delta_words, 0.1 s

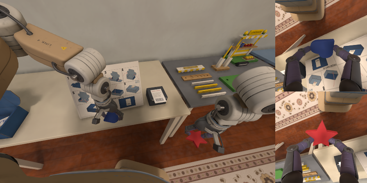R 255 455 161, 2 100 7, -98 0 22, 39, tips 0 -28 146, 0 28 146. L -127 456 247, 1 100 7, -98 0 22, 61, tips 0 41 146, 0 -37 146. Base. Camera 1377, 0 74 68, 100 0 0

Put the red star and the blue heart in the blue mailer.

R away 1 tipaway 0 close 15t500509498i500488497 L right 0 close 15t500481497i500528493 B496538510
